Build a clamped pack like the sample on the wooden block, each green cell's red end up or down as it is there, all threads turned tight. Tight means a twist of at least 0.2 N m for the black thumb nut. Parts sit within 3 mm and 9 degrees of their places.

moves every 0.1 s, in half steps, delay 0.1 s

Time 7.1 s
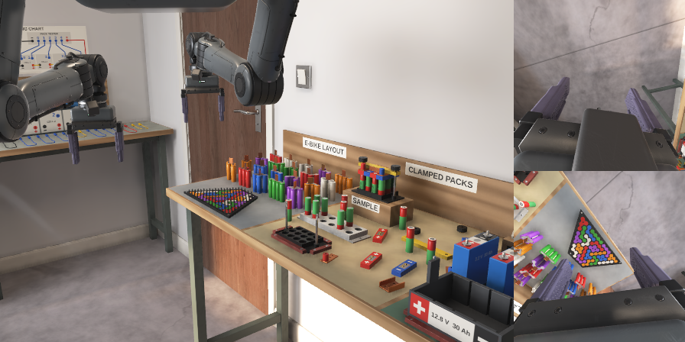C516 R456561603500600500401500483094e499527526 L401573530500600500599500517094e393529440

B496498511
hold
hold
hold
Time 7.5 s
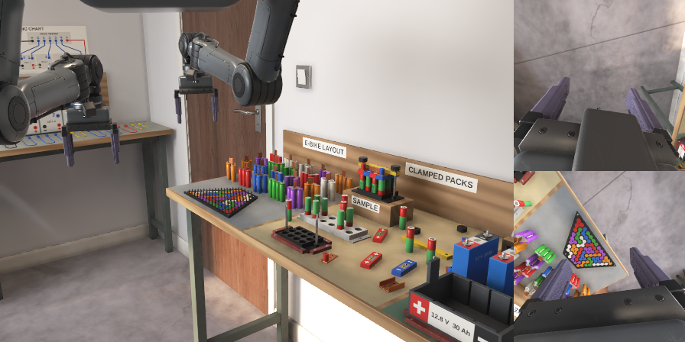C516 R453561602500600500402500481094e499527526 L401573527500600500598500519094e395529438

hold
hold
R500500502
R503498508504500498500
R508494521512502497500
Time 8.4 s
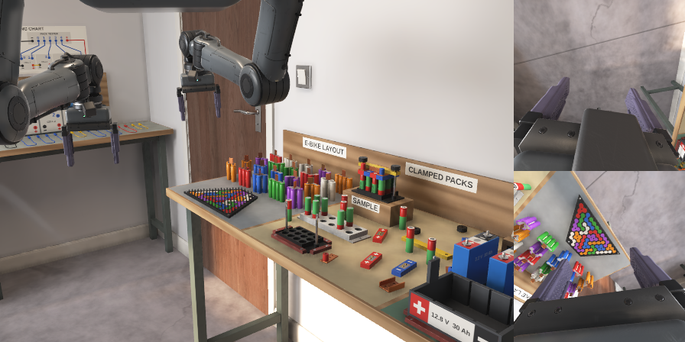C516 R456558611504598517402507483094e507527531 L401573528500600500598500519094e395529438

R514468566542500498500e559490530
R510466561544496500500e569486533
R505466555542490504500e577480536
R502474540537486508500e581474532
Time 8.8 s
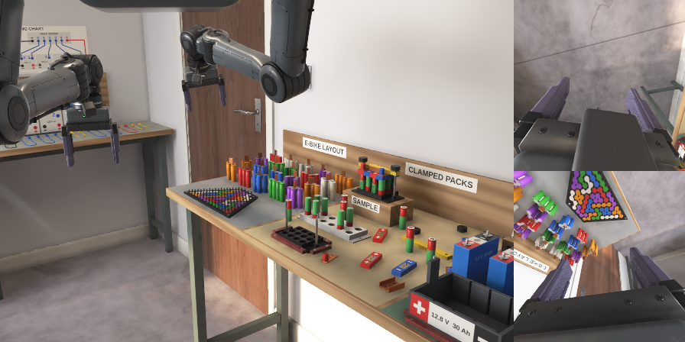C516 R459551625504588548402513485094e522523538 L401573528500600500598500519094e395529438

R504484522531484511500e587468531
R508498503521480512500e590462529
R515516485509478513500e590456525
R529534467497480512500e591450519
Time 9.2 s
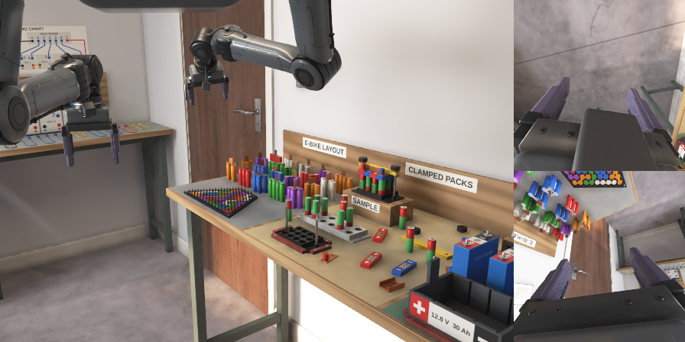C516 R460549628490576565404510474094e542515545 L401573528500600500598500519094e395529438

R549550447485484509500e589444513
R569558432475488506500e586442506
R588564420468494503500e582440500
R605564412462502498500e577438497
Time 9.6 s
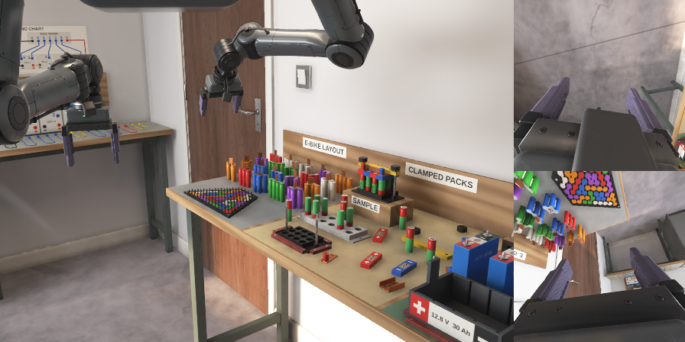C516 R473560616479582553407500463094e561502547 L401573528500600500598500519094e395529438

R618556407458510494500e567440492
R622546405457514492500e559444488
R620536405459518490500e552448485
R613524413463520488500e544454484
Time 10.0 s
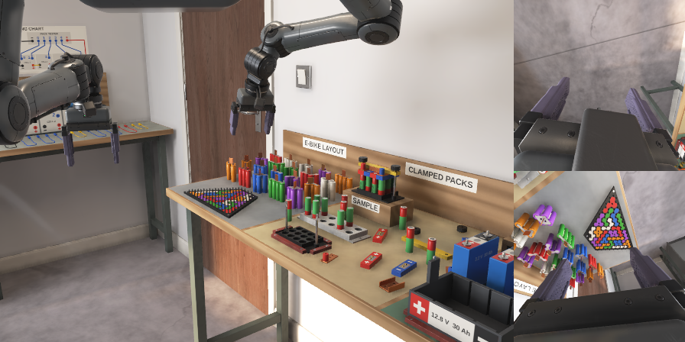C516 R499572595487595527404494472094e575489544 L401573528500600500598500519094e395529438

R598514421467520487500e535460487
R581506434473518487500e525470488
R561502448479514492500e519476490
R542502464484510494500e513482493
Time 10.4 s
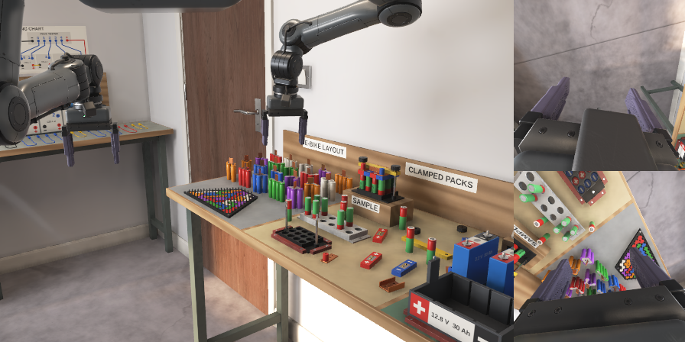C516 R519574578498600505401498487094e582481540 L401573528500600500598500519094e395529438

R522500482492506495500
R507500495
hold
hold
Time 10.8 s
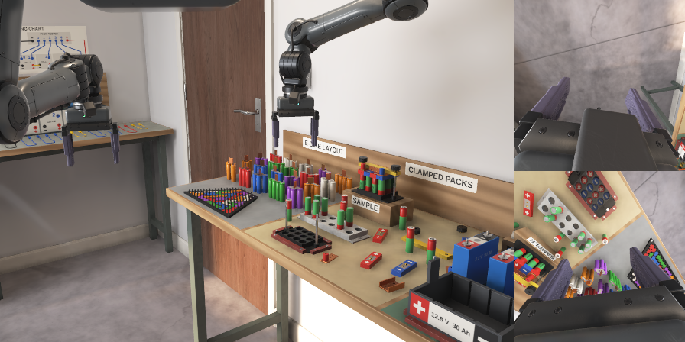C516 R524575574500600500400500491094e583480540 L401573528500600500598500519094e395529438

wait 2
R500502500 L500502500
R500512500e500512500 L500512500e500514500
R500530500e500530500 L500530500e500532500
R500542500e500542500 L500542500e500542500
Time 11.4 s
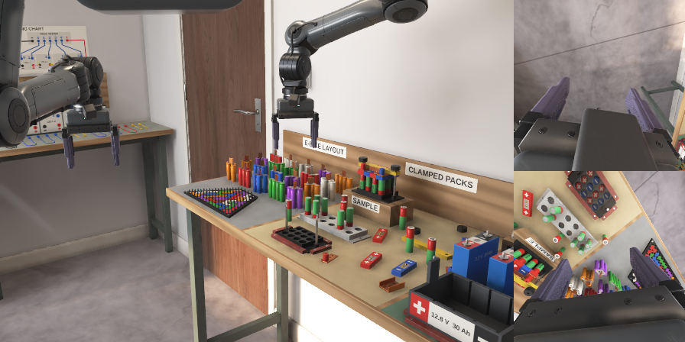C516 R524578574500600500400500491094e583484540 L401577528500600500598500519094e395532438

R500548500e498544500 L500548500e500542500
R500548500e498544500 L500548500e500540498
R500544500e500542500 L500544500e500540498
R500534500e502538500 L500534500e500540500
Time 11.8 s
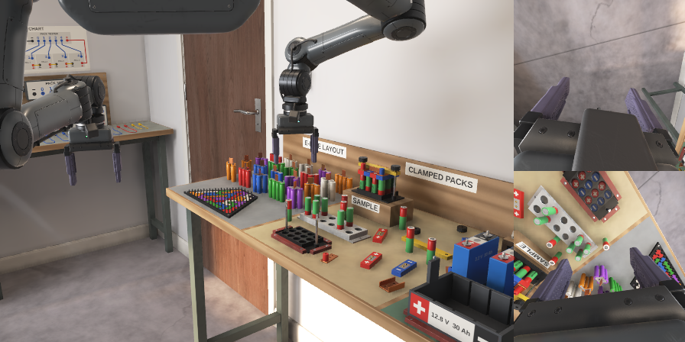C516 R524589574500600500400500491094e583493540 L401587527500600500598500519094e395541438

R500516500e502526500 L500516500e500532502
hold
R500500502
hold
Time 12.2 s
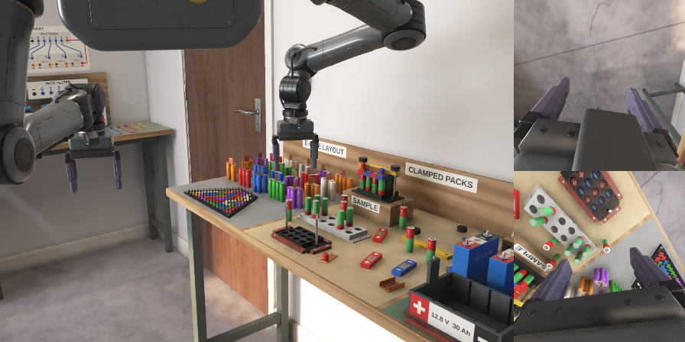C516 R524591574500600500400500491094e583497540 L401589528500600500598500519094e394545438

L500502500
R500500498500498500460
R513506491500482500460
R530516479500460500460
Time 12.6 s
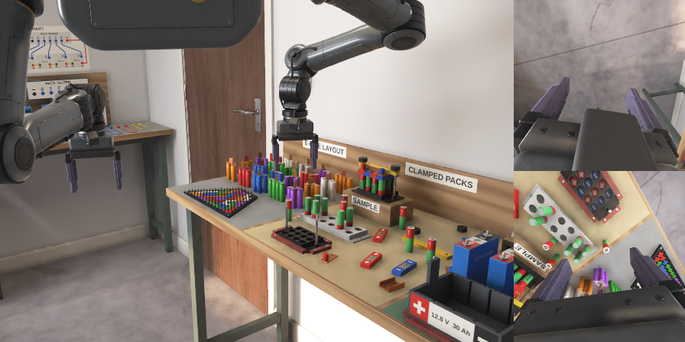C516 R525591574500600500401500485094e584496539 L401589528500600500598500519094e394545438

R547526468500440500500
R556536461500424500500
R560542458500418500460
R562544458500416500460
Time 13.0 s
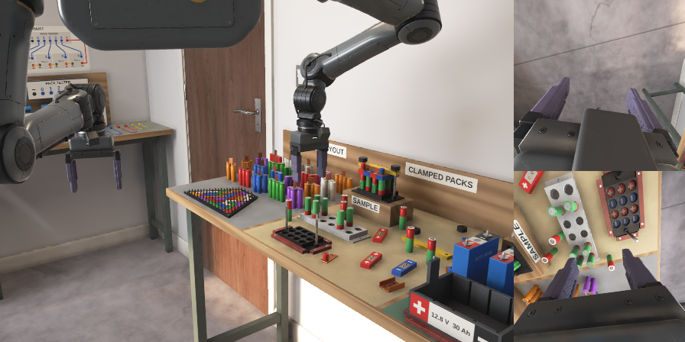C516 R536599565500600500423500436057e590492531 L401589528500600500598500519094e395545438

R560544460500420500472
R554542463500426500500
R545538468500436500500
R537536475500448500500
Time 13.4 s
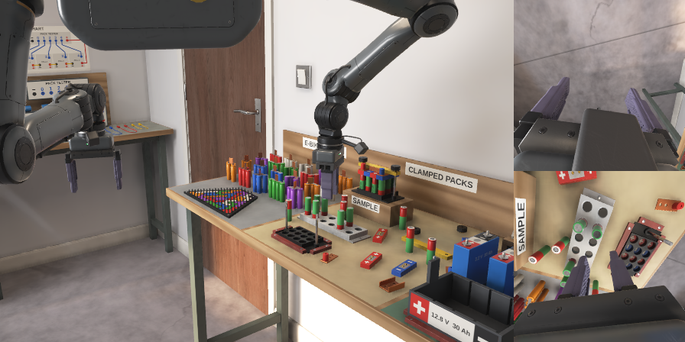C516 R548608557500600500469500405029e594488525 L401589528500600500598500519094e395545438

R524524484500468500500
R509508495500488500500
hold
hold
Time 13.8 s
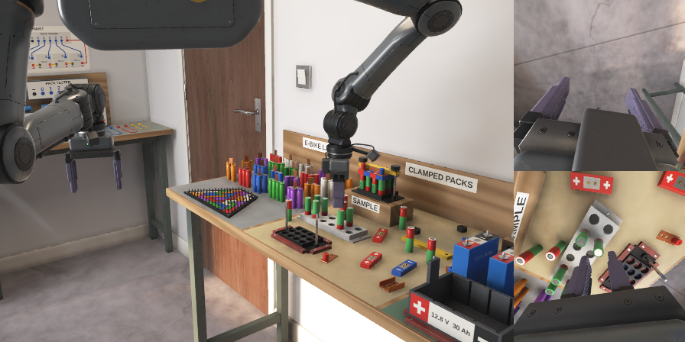C516 R552611555500600500483500401029e594488524 L401589528500600500598500519094e394545438

R498514500
R498528500
R496534500
R500532500
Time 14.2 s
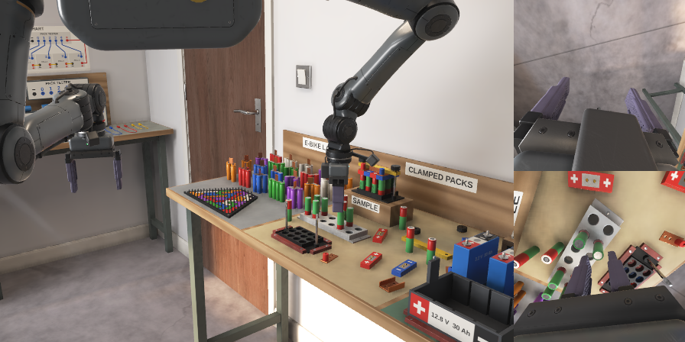C516 R551616555500600500483500402029e593492525 L401590528500600500598500519094e394545438

R500520500
hold
hold
R500498500500498500480
hold
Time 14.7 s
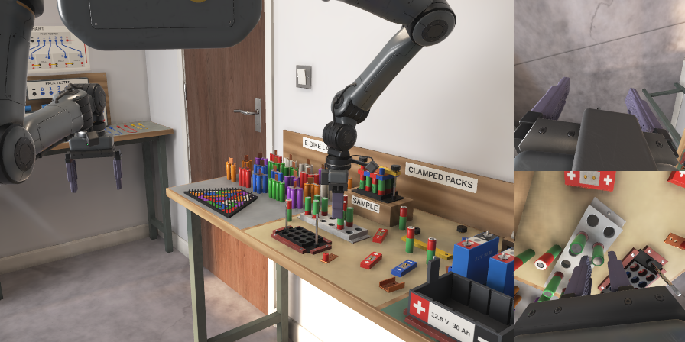C516 R551619555500600500483500401029e592493525 L401589528500600500598500519094e394545438

R500500500
hold
hold
hold
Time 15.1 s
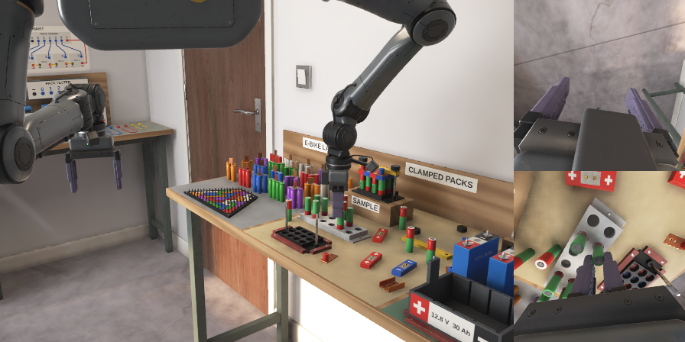C516 R551619555500600500483500401017e592493525 L401590528500600500598500519094e394545438

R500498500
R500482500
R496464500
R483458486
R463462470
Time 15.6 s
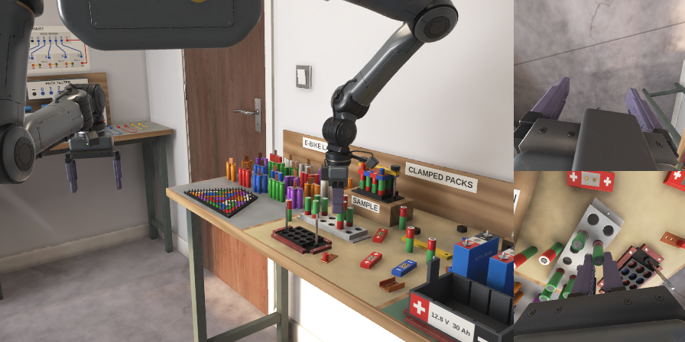C516 R551613555500600500483500401017e594490524 L401590528500600500598500519094e395545438

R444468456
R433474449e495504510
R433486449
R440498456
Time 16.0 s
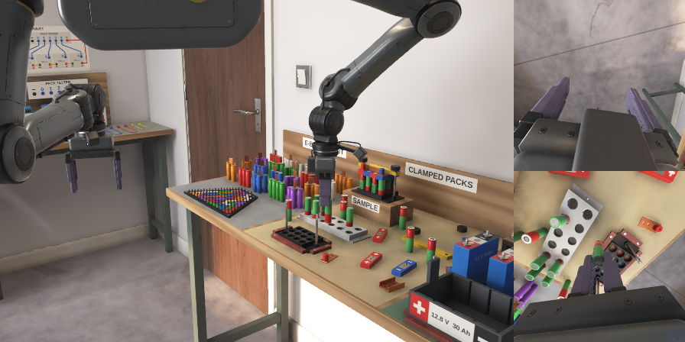C516 R538607545500600500484500401017e593490525 L401589527500600500598500519094e394545438

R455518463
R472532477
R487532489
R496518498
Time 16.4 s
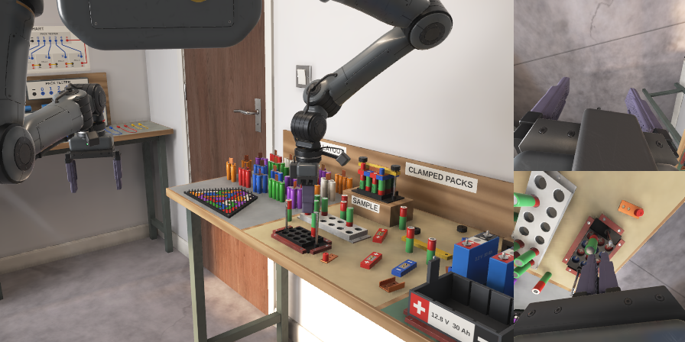C516 R529611538500600500483500401008e590497527 L401590528500600500598500519094e394545438

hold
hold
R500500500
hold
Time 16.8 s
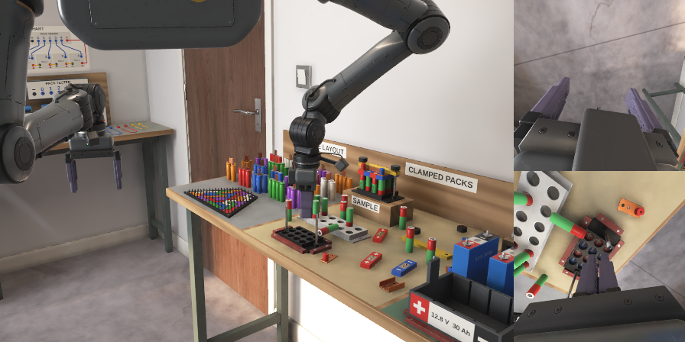C516 R529613538500600500483500401008e590498527 L401590528500600500598500519094e394545438

R500498500500500500519
R509478507500488500500
R521454516500472500500
R535472528500450500500
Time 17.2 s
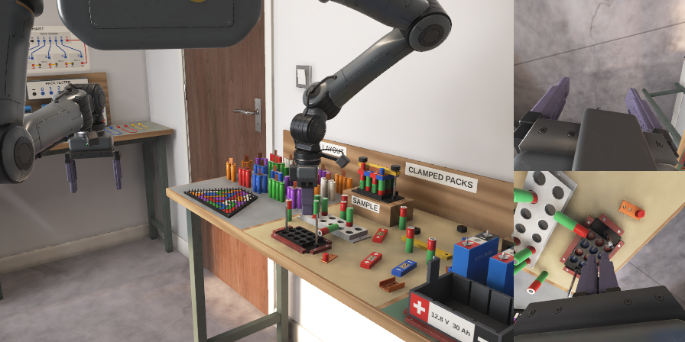C516 R531608540500600500494500400021e592494526 L401589528500600500598500519094e394545438

R547512537500428500500
R550546539500424500500
R549562537500430502500
R537562528500442502500
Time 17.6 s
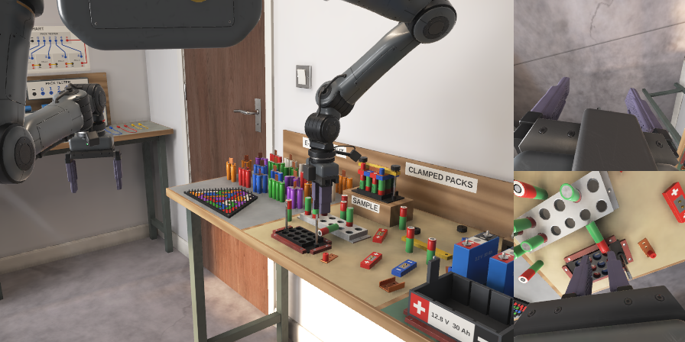C516 R542616548500600500546500411027e592493526 L401590528500600500598500519094e394545438

R526554519502458500500
R515534512502476500500
hold
hold
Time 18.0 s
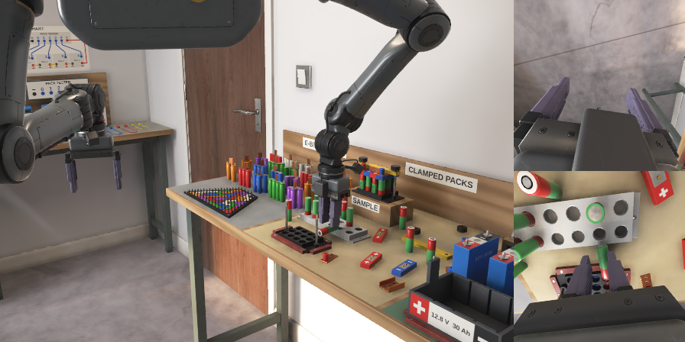C516 R545623551499600500564500423027e590496527 L401589528500600500598500519094e394545438

hold
R495514489500504500500
R490526481500508500500
R492528483
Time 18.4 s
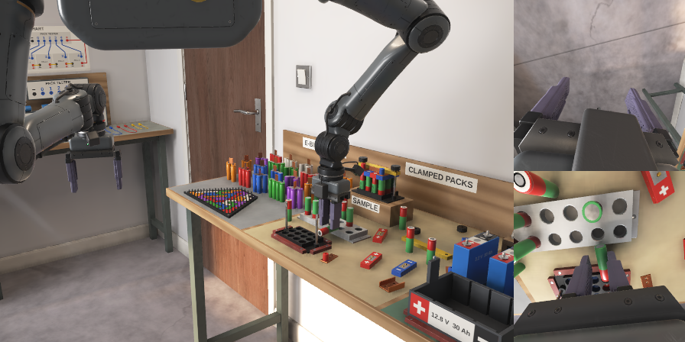C516 R545626548500600500561500421027e589498527 L401590528500600500598500519094e394545438

R498524496
R502522500
R498520500500500500482
R498512500
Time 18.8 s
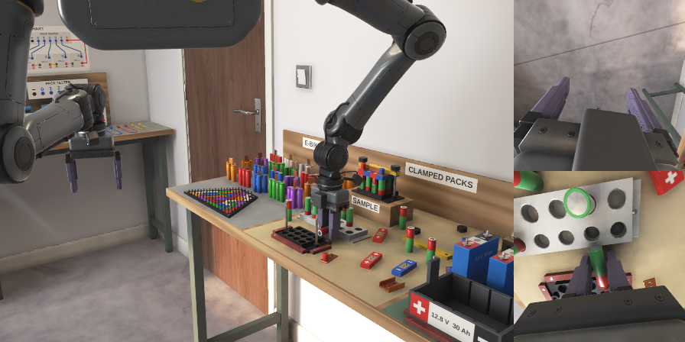C516 R544631548500600500561500421027e588502527 L401590528500600500598500519094e394545438

hold
hold
hold
hold
